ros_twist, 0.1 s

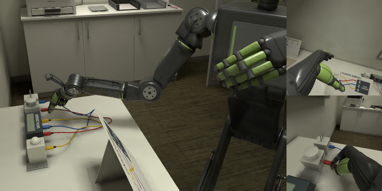R 344 -754 40, 40 -35 -85, -67 -75 -1, 0, tips 14 40 124, 17 50 125, 6 43 67, -10 40 59, -21 40 53. L 527 73 493, 4 -76 -65, -98 9 -17, 96, tips 15 12 123, 21 -106 124, 4 -106 125, -13 -107 122, -28 -104 102. Base. Camera 1120 250 719, -75 -49 -45, -56 83 2

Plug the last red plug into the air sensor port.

right_twist: {linear: {x: 0.038, y: -0.009, z: -0.001}, angular: {x: -0.01, y: -0.07, z: 0.06}}
right_gripper: {position: 0.000}
right_thumb: {thumb_x: 0.000, thumb_y: 0.000, thumb_z: 0.000}
right_index: {index_x: 0.000, index_y: 0.000, index_z: 0.000}
right_middle: {middle_x: 0.000, middle_y: 0.000, middle_z: 0.000}
right_ring: {ring_x: 0.000, ring_y: 0.000, ring_z: 0.000}
right_little: {little_x: 0.000, little_y: 0.000, little_z: 0.000}
left_twist: {linear: {x: 0.000, y: 0.000, z: 0.000}, angular: {x: 0.00, y: 0.00, z: 0.00}}
left_gripper: {position: 0.096}
left_thumb: {thumb_x: 0.000, thumb_y: 0.000, thumb_z: 0.000}
left_index: {index_x: 0.000, index_y: 0.000, index_z: 0.000}
left_middle: {middle_x: 0.000, middle_y: 0.000, middle_z: 0.000}
left_ring: {ring_x: 0.000, ring_y: 0.000, ring_z: 0.000}
left_little: {little_x: 0.000, little_y: 0.000, little_z: 0.000}
cmd_vel: {linear: {x: 0.000, y: 0.000}, angular: {z: 0.00}}
